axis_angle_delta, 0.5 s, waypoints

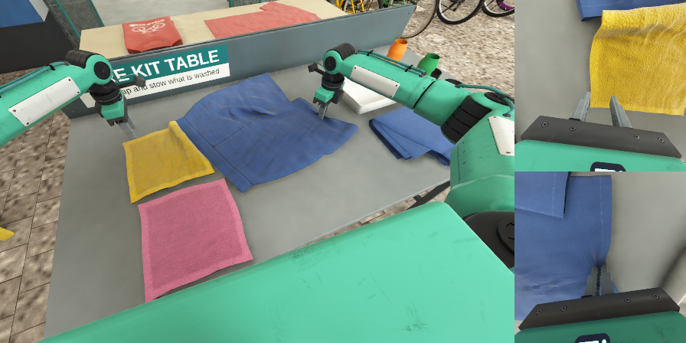R 652 -457 15, 0 -1 -100, 47 -88 1, 5. L 731 200 61, -1 -1 -100, -100 -4 1, 38. Base. Camera 124 -24 548, 55 -18 -82, -32 -95 0

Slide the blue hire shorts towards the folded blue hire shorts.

right position: -1.1 -1.3 0.8; rotation: 0.05 0.11 -0.99 2.0; gripper: 0.0
left position: 0.0 0.0 0.0
base: 0.0 0.0 0.0
